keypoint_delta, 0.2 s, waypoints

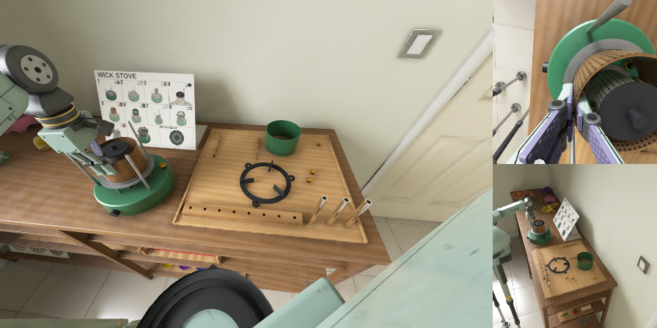R -376 341 314, -1 100 2, -7 -2 100, 3. Base. Head -28 46. Camera 507, 0 72 69, 100 0 0

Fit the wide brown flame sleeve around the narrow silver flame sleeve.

R502500500499500485497500515 B500500500
